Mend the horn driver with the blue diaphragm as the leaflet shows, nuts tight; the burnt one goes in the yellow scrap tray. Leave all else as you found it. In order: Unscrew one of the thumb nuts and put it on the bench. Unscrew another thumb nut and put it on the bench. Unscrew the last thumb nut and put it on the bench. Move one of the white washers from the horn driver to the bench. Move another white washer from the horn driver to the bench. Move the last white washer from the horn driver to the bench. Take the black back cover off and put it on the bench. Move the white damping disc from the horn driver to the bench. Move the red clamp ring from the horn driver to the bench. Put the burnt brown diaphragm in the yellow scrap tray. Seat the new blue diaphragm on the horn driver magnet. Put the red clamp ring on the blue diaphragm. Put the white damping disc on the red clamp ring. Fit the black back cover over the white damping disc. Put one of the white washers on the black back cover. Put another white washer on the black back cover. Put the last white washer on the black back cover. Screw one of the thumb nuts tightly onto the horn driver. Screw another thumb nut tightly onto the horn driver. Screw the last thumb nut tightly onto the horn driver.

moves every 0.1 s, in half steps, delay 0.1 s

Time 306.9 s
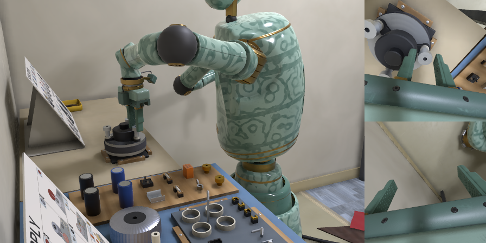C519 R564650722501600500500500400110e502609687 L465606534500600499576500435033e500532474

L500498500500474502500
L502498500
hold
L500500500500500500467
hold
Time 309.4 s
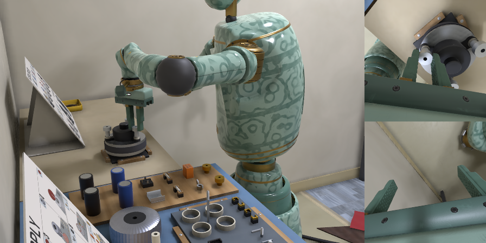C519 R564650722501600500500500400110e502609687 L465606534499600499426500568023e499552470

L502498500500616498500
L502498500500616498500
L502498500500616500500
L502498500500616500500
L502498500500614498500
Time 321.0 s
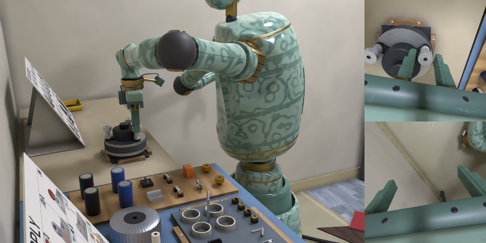C519 R564650722501600500500500400110e502609687 L465606534500600500519500402033e500537473

hold
hold
L500500500500508500500
L500500500500548500500
L500500500500592500500
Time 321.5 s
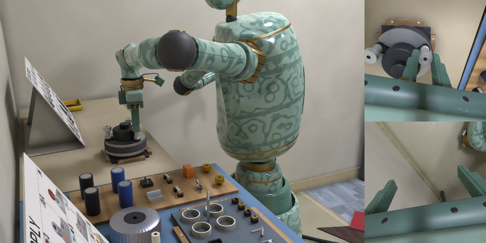C519 R564650722501600500500500400110e502609687 L465606534500600499513499401023e500538472

L500500500500614500500
L500500500502618500500
L500500500502620500500
L500500500502620500500
L500500500500618500500
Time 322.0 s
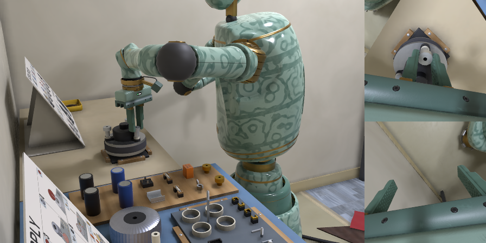C519 R564650722501600500500500400110e502609687 L465606534500600499421499439023e499545471

L500500502500618500500
L502500502500618498500
L502500500500618498500
L502500500502618498500
L502500500502618498500
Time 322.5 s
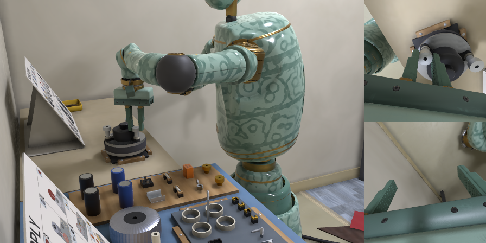C519 R564650722501600500500500400110e502609687 L465606534499600499409500540023e499551470

L502500500500618500500e500516498
L502500500500618500500
L502500500500620500500
L502500500500620500500
L502500500500618498500
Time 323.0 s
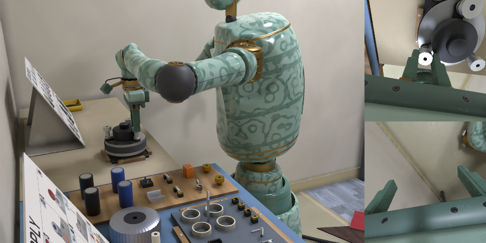C519 R564650722501600500500500400110e502609687 L465606534499600499493500600023e499556470

L502498500500618498500
L502500500500620500500
L502500500502612500500
L502500500500574500500
L500500500500532500500
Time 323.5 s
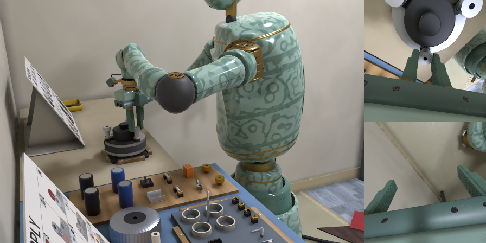C519 R564650722501600500500500400110e502609687 L465606534500600500580500560024e499562471

hold
hold
L500500500500502500540
L500500500500502500540
L500500500500502500540
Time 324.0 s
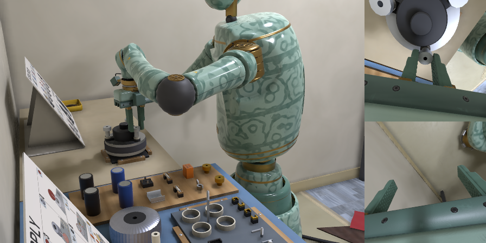C519 R564650722501600500500500400110e502609687 L465606534500600499584501555045e498562471

L502498500500500500520
L502498500500500500500
hold
L500496500
L500478500
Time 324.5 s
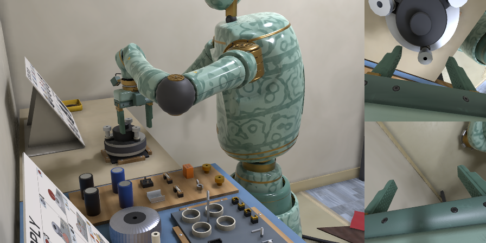C519 R564650722501600500500500400110e502609687 L465606534500600499584500554080e498562471

L498456504
L489440521500504500500
L476434539500508500500
L464436556500510500500
L457440564500510500500
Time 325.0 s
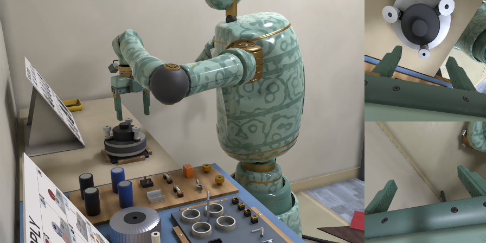C519 R564650722501600500500500400110e502609687 L461593539500600500586501551080e491553478

L457444566500510500500
L457446566500510500500
L461452560500510502500
L464460554500508502500
L472468543500508502500
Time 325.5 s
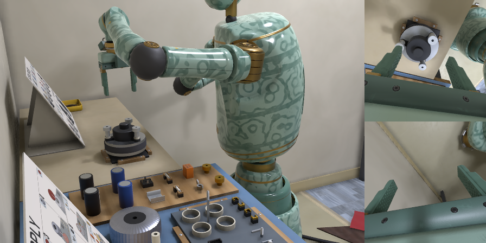C519 R564650722501600500500500400110e502609687 L450579556500600499590500543080e480543495

L478474535500508500500
L489484519502506500500
L496494506
hold
L500500500500500502500
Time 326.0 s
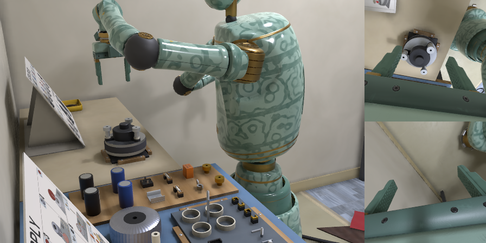C519 R564650722501600500500500400110e502609687 L446575562500600500592500538080e477541501

hold
hold
hold
hold
hold
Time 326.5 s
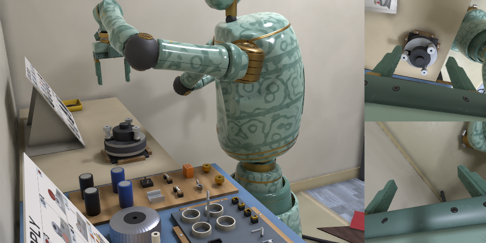C519 R564650722501600500500500400110e502609687 L446575562500600500592501538080e477541501

hold
hold
hold
hold
hold
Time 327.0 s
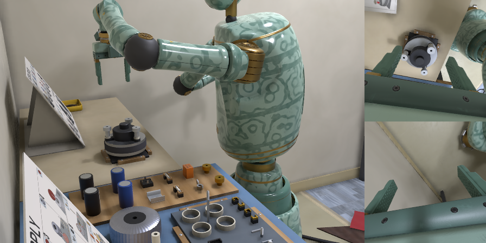C519 R564650722501600500500500400110e502609687 L446575562500600500592501538080e477541501

done
